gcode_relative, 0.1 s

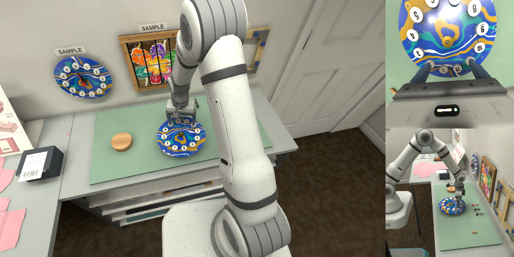R 540 127 72, 0 0 -100, 17 99 0, 96. Base. Head -7 53. Camera -3 141 748, 59 -7 -80, -12 -99 0

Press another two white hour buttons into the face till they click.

G91 G1 X0.3 Y-0.1 Z-1.8
